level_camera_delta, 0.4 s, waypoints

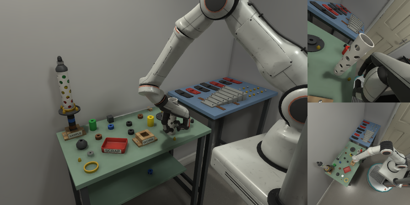R 108 552 840, 3 100 -4, 95 -1 32, 5, tips 24 48 154, 25 86 157, 9 62 106, -14 58 94, -30 55 85. Base. Camera 1330, 0 42 91, 100 0 0

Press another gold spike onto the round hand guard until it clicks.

R488523507505510503501t500501500i500500499m500500500r500500500l501500500 B500500500
